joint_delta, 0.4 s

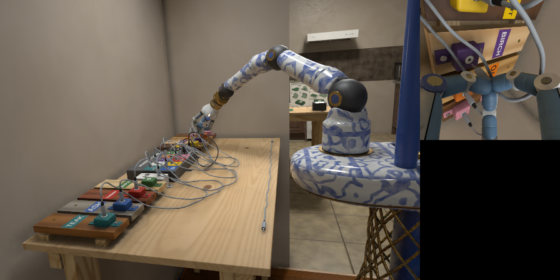R joints 50 60 17 62 14 22 -36, 678 -445 114, 65 -18 -74, 68 -30 67, 2, tips 0 -7 130, 9 4 133, -9 4 133. Torso joints 579. Base. Camera 248 988 395, 25 -94 -23, -97 -24 -6

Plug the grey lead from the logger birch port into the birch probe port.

R505516507491504492496498t500501500i493498495m507497495 B500500500
